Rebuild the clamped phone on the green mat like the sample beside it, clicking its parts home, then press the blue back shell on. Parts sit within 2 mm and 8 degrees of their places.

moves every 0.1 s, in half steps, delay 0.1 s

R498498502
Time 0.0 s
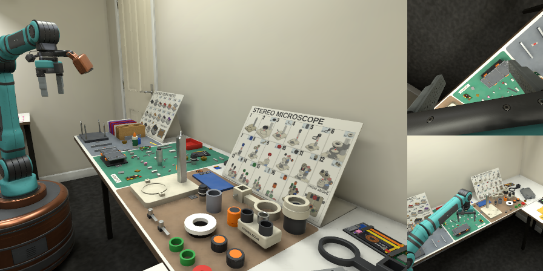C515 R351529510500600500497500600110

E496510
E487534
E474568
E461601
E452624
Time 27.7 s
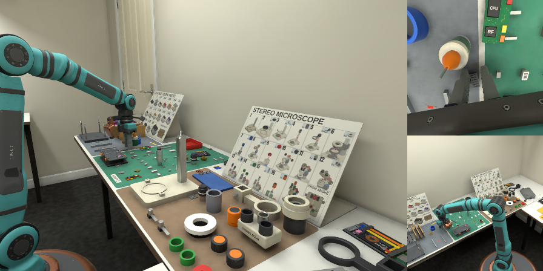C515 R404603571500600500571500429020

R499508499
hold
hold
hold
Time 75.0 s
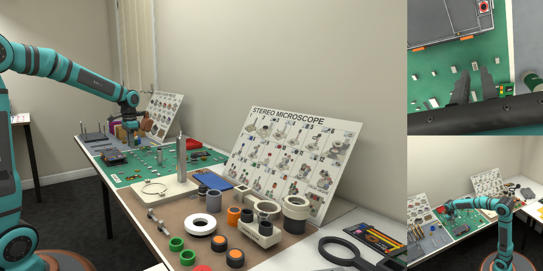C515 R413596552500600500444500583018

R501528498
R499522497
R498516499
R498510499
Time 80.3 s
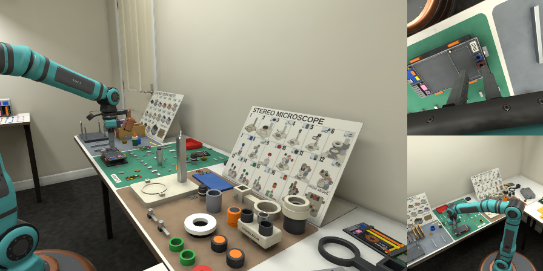C515 R396592544499600500462500592033

R674504537497578501510
R676504538498578501500
R676504539496578501510
R677504539496580500500
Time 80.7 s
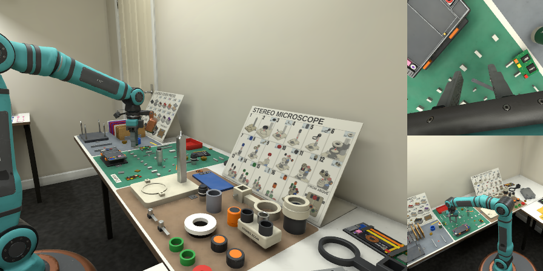C515 R421593550497600499501501600053

R677506539496580500510
R677506539496580501500
R677506539496580499510
R677506539496580500500
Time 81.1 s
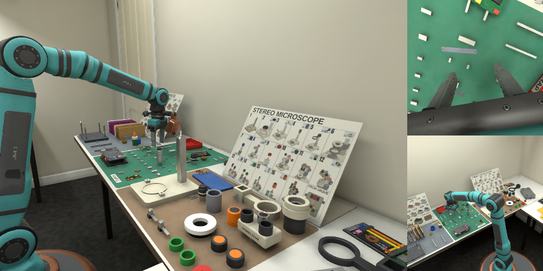C515 R448594556495600499542503591073

R674504539496578500510
R664504537496574501500
R652504535494568499511
R628502530496558499500
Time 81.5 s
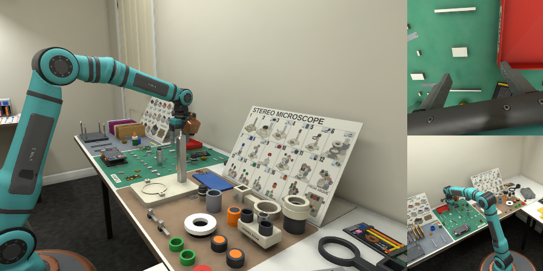C515 R475595562494600498574506567094

R603502522496546499510
R576500516498534499500
R557500511498526499500
R539498508498518499500
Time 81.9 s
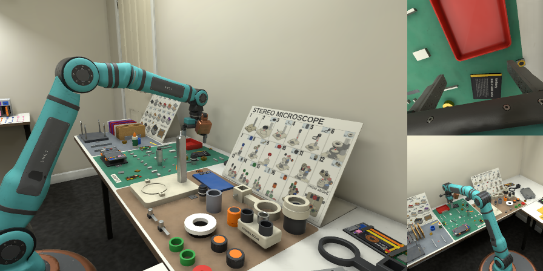C515 R491596566493600498588507546105

R529498505498514499500
R518496504500510500500
R512498503
R506498501500504500500
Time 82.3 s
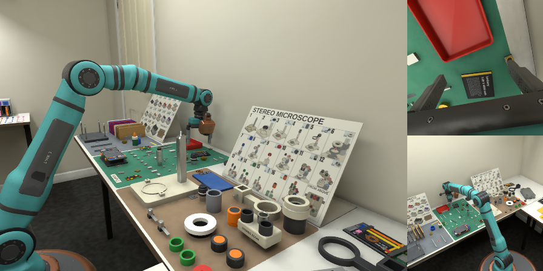C515 R496596567493600497592507539105

hold
R500496500
hold
hold
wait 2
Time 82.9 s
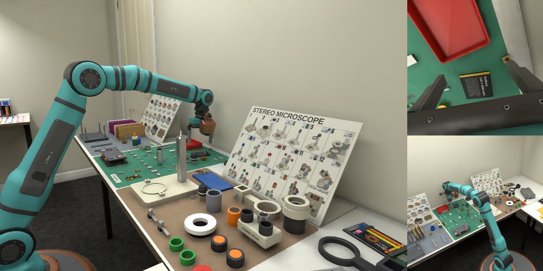C515 R496596567493600497592507538105

R496496498
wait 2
R498508499
R501522498
R501532498
R501534498
R499530497
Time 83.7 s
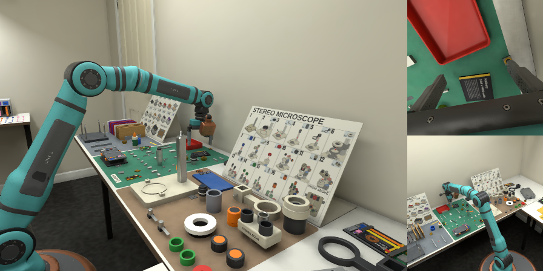C515 R496599567493600497592507538105

R496526498
R498522499
R498516499
R498514499
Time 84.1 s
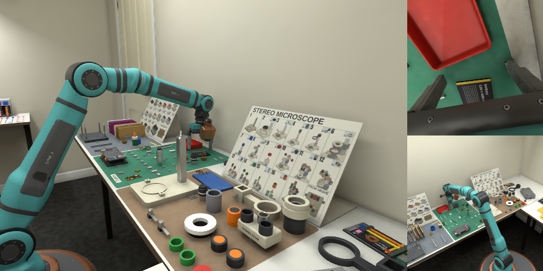C515 R497603567493600497592507538105

R496514498
R488512497
R478512495
R466512493
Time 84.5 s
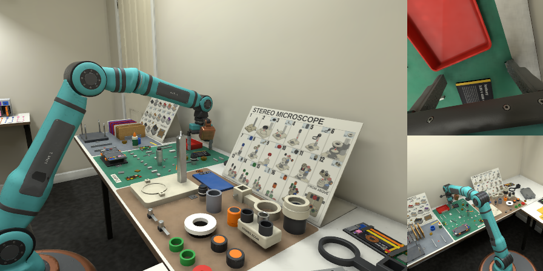C515 R496603567495600498592505538105

R456510491
R454510490
R458510492
R464510492
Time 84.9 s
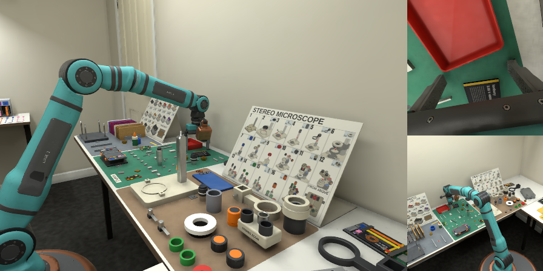C515 R492603567496600499593504538106

R470510494
R476510495
R498496499500500500500
hold
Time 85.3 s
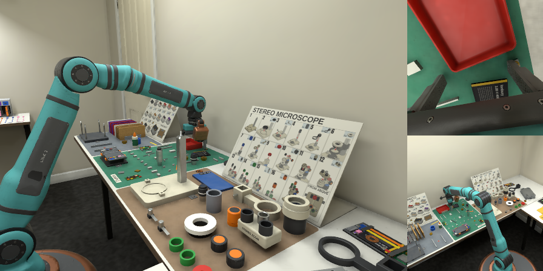C515 R489604566497600499593504538105

hold
hold
hold
R499480497
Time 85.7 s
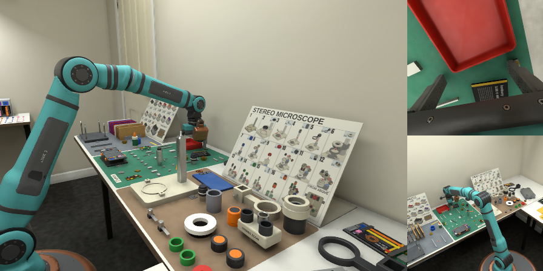C515 R489604566497600499593503538105

R503466499500498500500
R517452505500490500500
R534450512503480499470
R548460516503474499500
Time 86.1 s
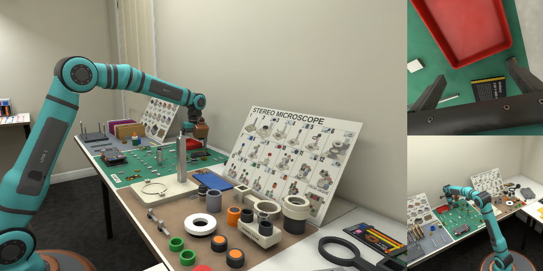C515 R490600566497600499592503539105

R552474517503472497460
R545486513502474496470
R536492513502478496500
R527496509501482498500
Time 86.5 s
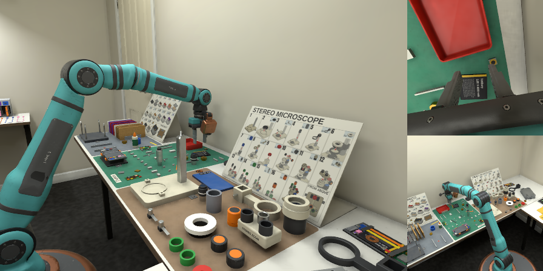C515 R497595569498600500586502551045

R521494508501486498500
R514496504
R510496502501494498500
R506496502
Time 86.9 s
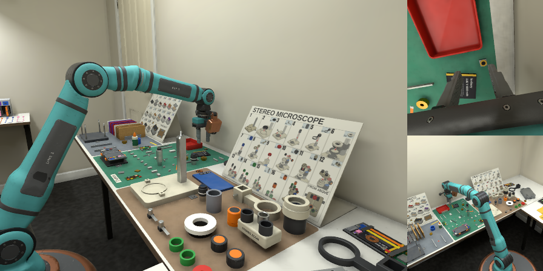C515 R501595570499600500581501558045

hold
hold
hold
hold
R498514499
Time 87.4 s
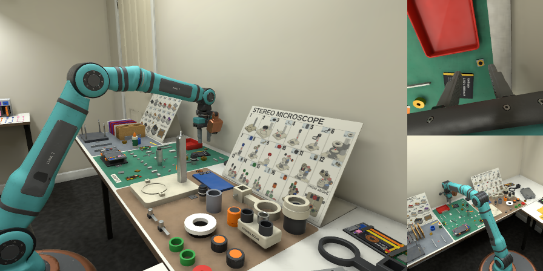C515 R502595571499600500581501559045

R498528499
R498540499
R497540500
R496534499
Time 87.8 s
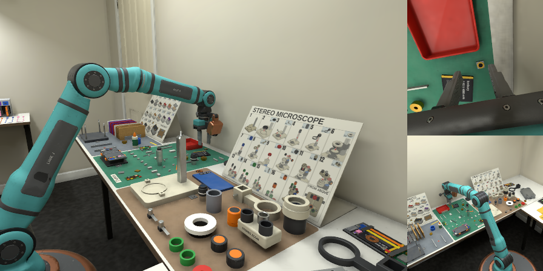C515 R502599571499600500581501559045

R496526499
R497518498
R498512499
hold
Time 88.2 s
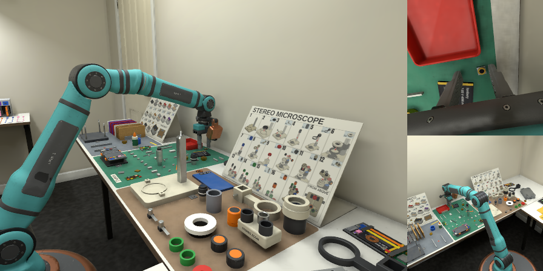C515 R502604571499600500581501559045

hold
hold
hold
R498496499500500500489
hold
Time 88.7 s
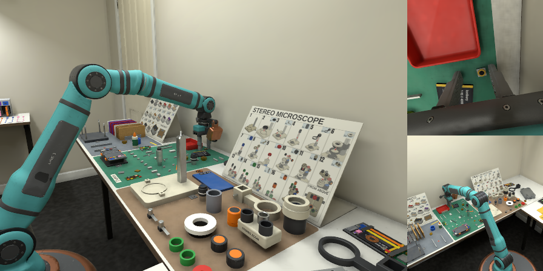C515 R502605571499600500581501559045

hold
hold
R498496499500500500490
hold
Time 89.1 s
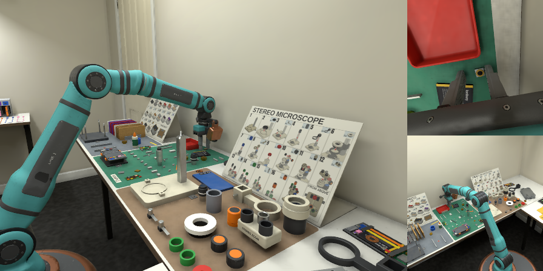C515 R502605571499600500581501559025

R498496499500500500476
hold
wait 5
R498494499
R497480498
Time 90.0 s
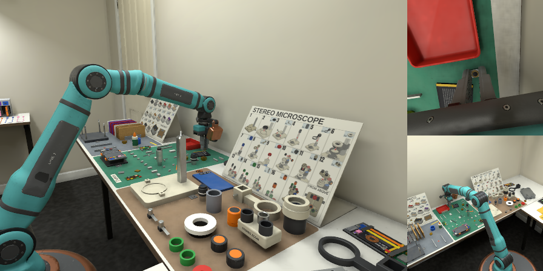C515 R502605571499600500581501559013

R494460498501498498500
R478432493501492498500
R453414490501482498500
R410424480500464500500
